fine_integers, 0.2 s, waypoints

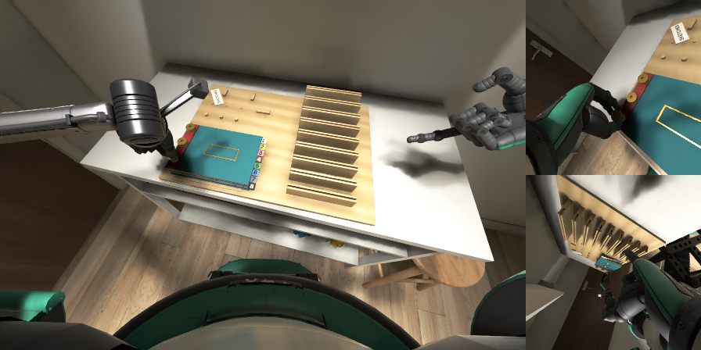R 401 -306 239, 32 91 27, -7 31 -95, 56, tips 17 21 106, 26 143 97, 6 40 64, -10 38 59, -21 38 54. L 396 234 81, 0 0 -100, -66 -75 0, 16, tips 15 -31 124, 24 -62 125, 6 -61 125, -10 -42 56, -22 -42 51. Base. Head 1 52. Camera 131 2 446, 49 1 -87, 2 -100 0
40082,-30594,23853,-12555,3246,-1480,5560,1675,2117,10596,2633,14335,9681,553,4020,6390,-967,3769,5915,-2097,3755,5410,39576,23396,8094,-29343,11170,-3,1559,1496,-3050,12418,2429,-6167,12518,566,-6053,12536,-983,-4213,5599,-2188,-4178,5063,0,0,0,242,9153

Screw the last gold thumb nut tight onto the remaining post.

40094,-30602,23841,-12572,3269,-1483,5552,1678,2113,10592,2628,14280,9678,550,3993,6457,-997,3773,5954,-2040,3746,5415,39604,23365,8107,-29329,11160,-4,69,1636,-5086,11720,2239,-5157,12213,551,-5120,12154,-1080,-4309,5600,-2134,-4139,5086,3,0,-2,252,9137
